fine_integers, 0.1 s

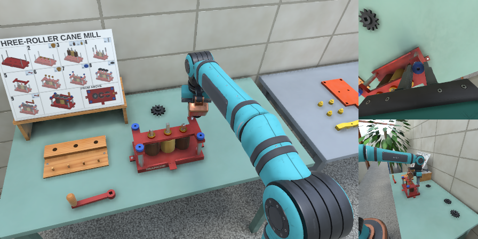R 630 -248 156, 0 0 -100, -63 -77 0, 28. Camera 127 289 869, 51 -47 -72, -65 -76 4
62974,-24830,15559,29574,-10586,-79,2799

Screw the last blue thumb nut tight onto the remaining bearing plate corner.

63467,-24290,15245,29621,-10600,-62,1830
